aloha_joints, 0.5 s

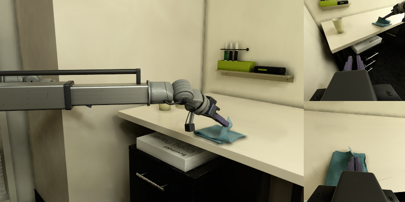R joints 34 198 198 35 -42 -43, 908 -638 792, 83 -9 -55, -11 -99 0, 2. L joints -28 29 29 0 -28 0, 641 -145 814, 78 -42 -47, -47 -88 0, 13. Torso joints 436. Camera 149 -1140 1068, 63 74 -22, 76 -65 0
[-0.488, 0.029, 0.029, 0.001, -0.485, -0.002, 0.17, 0.593, 0.198, 0.198, 0.607, -0.741, -0.759, 0.03, 0.436]

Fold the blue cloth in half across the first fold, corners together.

[-0.488, 0.029, 0.029, 0.001, -0.485, -0.002, 0.17, 0.595, 0.207, 0.207, 0.502, -0.813, -0.678, 0.05, 0.436]
